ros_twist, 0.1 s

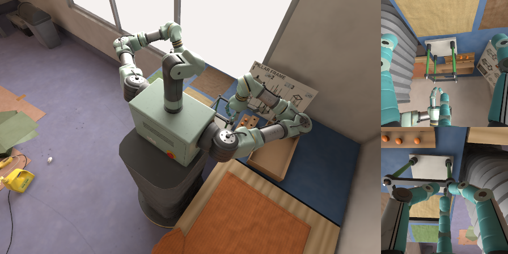R 337 -153 1048, 0 0 -100, -89 45 0, 17, tips 0 -17 146, 14 8 147, -14 8 147. L 453 231 1050, -10 -54 -84, 93 26 -27, 142, tips 0 82 147, 71 -41 147, -71 -41 147. Base. Camera -314 -267 1875, 47 26 -85, 58 -81 7

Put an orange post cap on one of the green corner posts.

right_twist: {linear: {x: 0.128, y: -0.113, z: -0.016}, angular: {x: 0.00, y: 0.00, z: 0.00}}
right_gripper: {position: 0.028}
right_thumb: {thumb_x: 0.000, thumb_y: 0.000, thumb_z: 0.000}
right_index: {index_x: 0.000, index_y: 0.000, index_z: 0.000}
right_middle: {middle_x: 0.000, middle_y: 0.000, middle_z: 0.000}
left_twist: {linear: {x: 0.000, y: 0.000, z: 0.000}, angular: {x: 0.00, y: 0.00, z: 0.00}}
left_gripper: {position: 0.142}
left_thumb: {thumb_x: 0.000, thumb_y: 0.000, thumb_z: 0.000}
left_index: {index_x: 0.000, index_y: 0.000, index_z: 0.000}
left_middle: {middle_x: 0.000, middle_y: 0.000, middle_z: 0.000}
cmd_vel: {linear: {x: 0.000, y: 0.000}, angular: {z: 0.00}}
